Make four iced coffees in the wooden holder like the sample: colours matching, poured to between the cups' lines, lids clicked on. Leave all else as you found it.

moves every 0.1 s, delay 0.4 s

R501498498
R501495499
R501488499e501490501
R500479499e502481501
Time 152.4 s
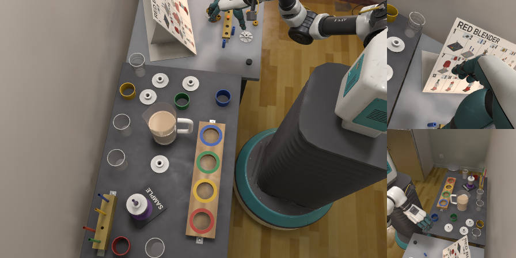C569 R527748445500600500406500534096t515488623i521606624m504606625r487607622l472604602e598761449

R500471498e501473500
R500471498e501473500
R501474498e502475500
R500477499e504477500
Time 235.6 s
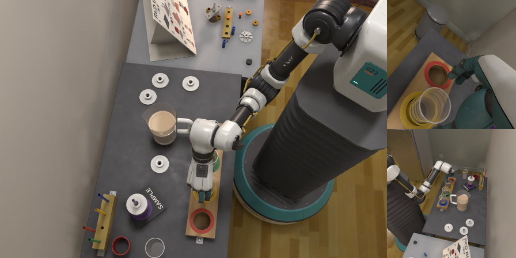C569 R507779311501600500491501400076t515501625i524592626m506592625r490540566l479539559e557761389

R456501488500509500500
R463497490500508501500
R472494492500506501500
R483494495500504501500
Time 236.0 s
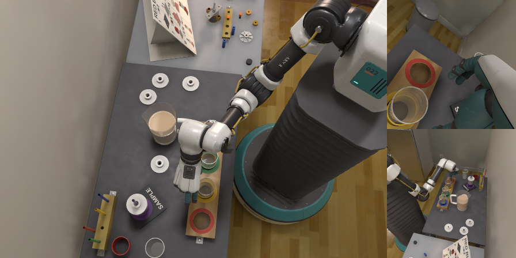C569 R496776308501600501483501401076t515501625i524592626m506592625r490540566l479539559e550757386

hold
R499497500
hold
hold
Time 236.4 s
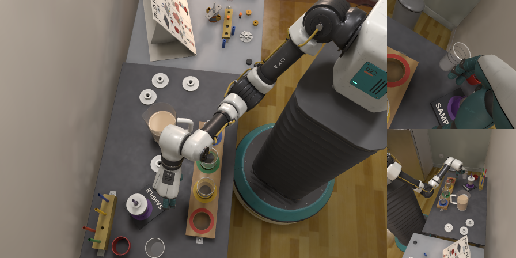C569 R482776305502600501474501403076t515501625i524592626m506592625r490540566l479539559e542752380

hold
hold
B504503500
B512507500
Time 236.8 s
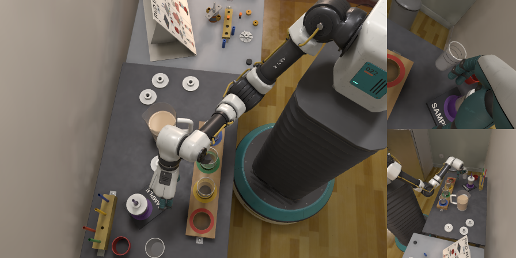C569 R481775304501600501473501404076t515501625i524592626m506592625r490540566l479539559e541751378

B521512500
R501500495500500500500 B528517500
B535521500
B540524500
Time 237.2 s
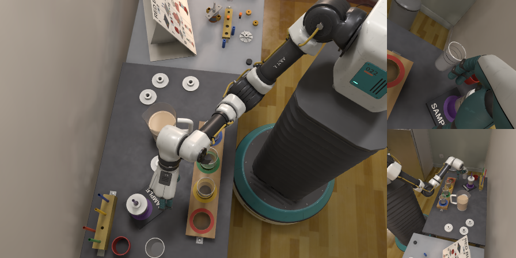C569 R481775304501600500473501404076t515501625i524592626m506592625r490540566l479539559e541751378

B544526500
B545527500
R500499501 B546527500
B545527500
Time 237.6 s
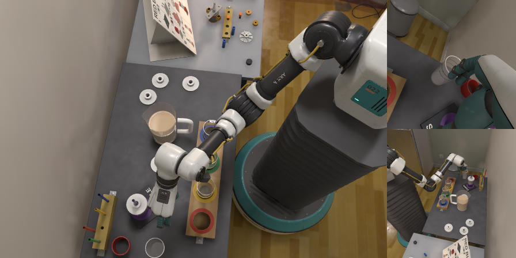C569 R480775288501600500473500404076t515501625i524592626m506592625r490540566l479539559e540751365

B542525500
B537522500
B531518500
B524514500
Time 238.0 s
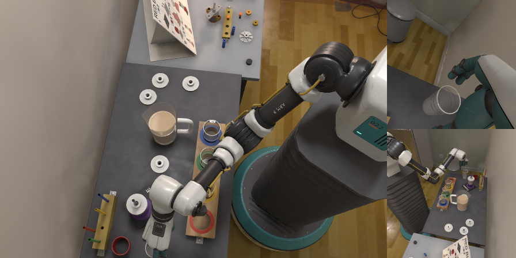C569 R477775266501600500473500404076t515501625i524592626m506592625r490540566l479539559e537751343

B516509500
B507504500
hold
hold
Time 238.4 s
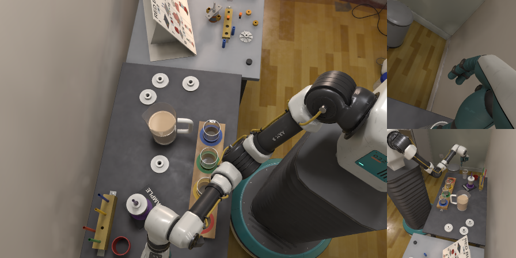C569 R475776248501600500473501404076t515501625i524592626m506592625r490540566l479539559e535751325

R496501503500503500500 B500500500
R487504503500506500500
R470507508500511500500
R456507514500515501500
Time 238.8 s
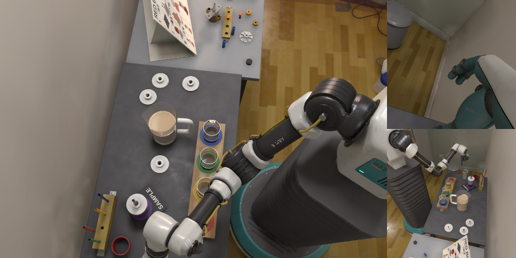C569 R475776245501600500473501404076t515501625i524592626m506592625r490540566l479539559e535751321

R448510519500518501500
R449513522500519501500
R456520525500520501500
R463526526500521501500
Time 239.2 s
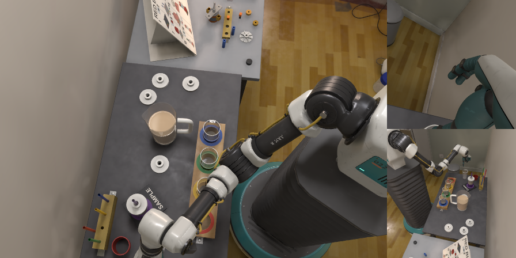C569 R467778248501600500464501407076t515501625i524592626m506592625r490540566l479539559e533750321

R471531526500520501500
R476531524500518502500
R483526519500513502500
R489517512500508501500
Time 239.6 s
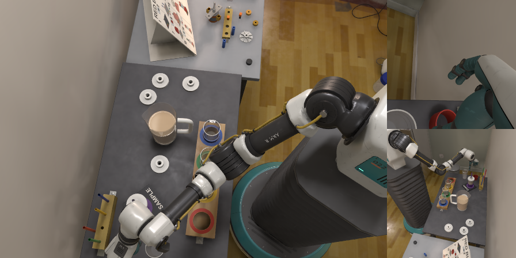C569 R448785257501600500441501419076t515501625i524592626m506592625r490540566l479539559e526745322

R495507505500504501500
hold
hold
hold
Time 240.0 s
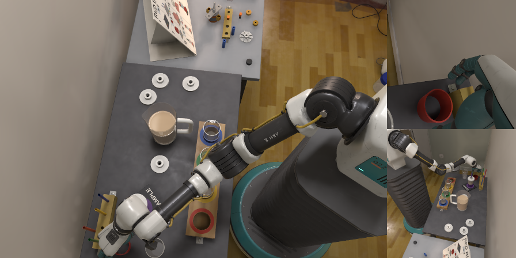C569 R439796265500600500425500434076t515501625i524592626m506592625r490540566l479539559e525744323

hold
R502503499
R502509498t500504500i500496500m500495500
R502516497
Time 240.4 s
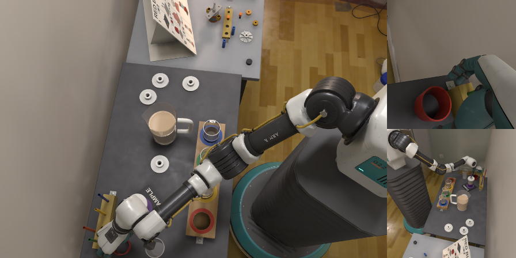C569 R437798266500600500424500435076t515501625i524592626m506592625r490540566l479539559e525744323

R502519498t500504500i500496500m500495500
R502517499t500504500i500496500m500495500
R501512500500500500500t500504500i500496500m500495500
Rt500504500i500496500m500495500
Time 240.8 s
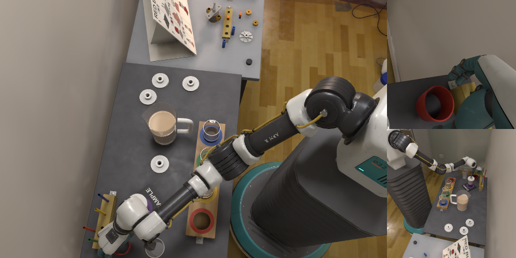C569 R438800265500600500424500435073t515503625i524591626m506590625r490540566l479539559e525744322

Rt500504500i500496500m500495500
R502498500t500504500i500495500m500495500
Rt500504500m500495500
Rt500499500i500495500m501500500
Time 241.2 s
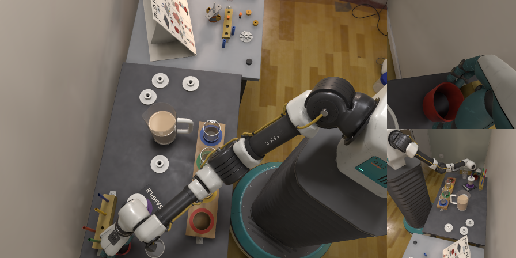C569 R438807265500600500424500435062t515507625i524586626m506584625r490540566l479539559e525743318

Ri500495500m500501500
Ri500495500
Rt500504500i500499500m500498500
Rt500510499i500499499m500495499r500500498l500500499
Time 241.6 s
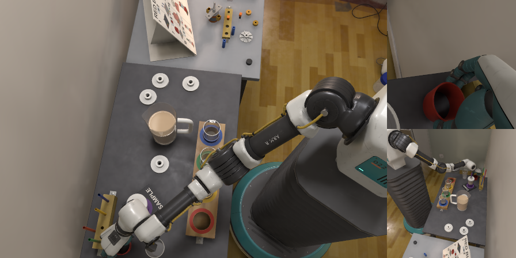C569 R438807265500600500424500435056t516510625i524581626m506580625r490540566l479539559e525743318

Rt501514499i499497499m500493499r500500497l500500497
Ri499495499
R501497501t501512499i499493499m500493498r500500497
Rr500500497l501501498
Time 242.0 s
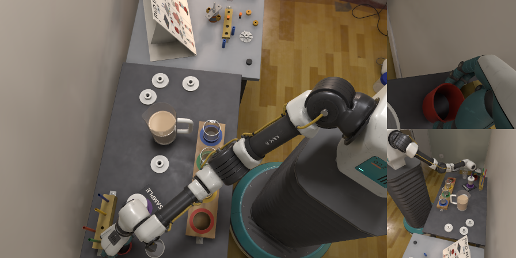C569 R438807265500600500424500435056t515509625i524578626m506580625r490540566l479539559e525743318

Rt500512499m500493499l501501498
Rr500500497l501501498
Rl500500498
Rr499500497l500500498
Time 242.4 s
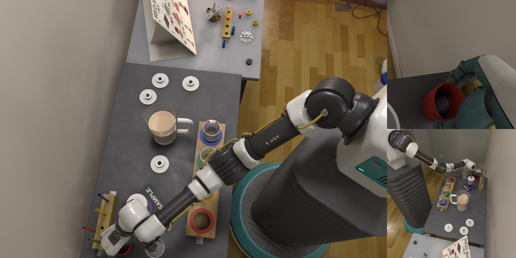C569 R438807265500600500424500435053t516511624i524578625m506579625r491540562l479540556e525743318

R502495500
R502490500r500501498l500501498
R502481501500499500500
R503471502501497500500
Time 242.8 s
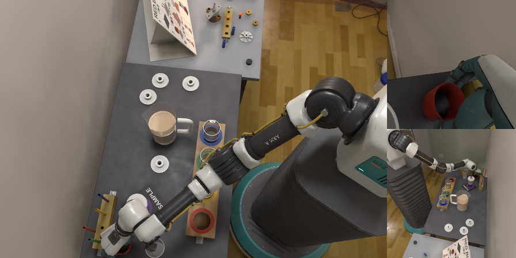C569 R438807265500600500424500435053t515511624i524578625m506579625r491540559l479541554e525743318

R505465503500495500500r499501499l500501499
R510466504500493500500
R514470508500492500500
R517472510500492500500i500494500r500502499
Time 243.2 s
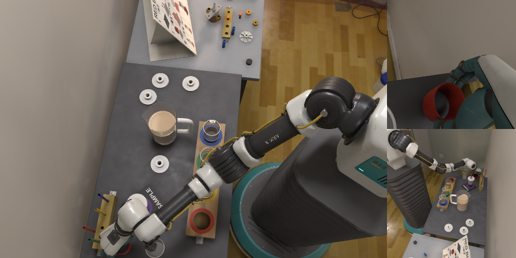C569 R438803265500600500424500435053t515511624i524578625m506579625r491541557l479541551e525744320

R520475512500492499500
R523477513500492499500
R525478514500491500500
R528479514500491500500
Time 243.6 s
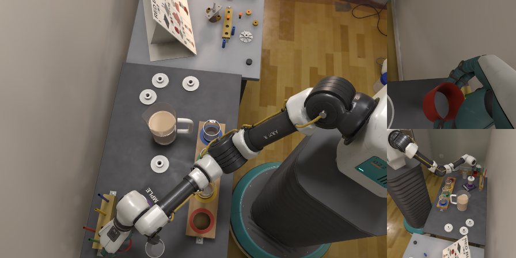C569 R441791267500600500431500428053t515511624i524578625m506579625r490542556l478542551e525745327

R531480514500491500500
R534482514500490499500
R539485512500488499500
R545488510500486499500
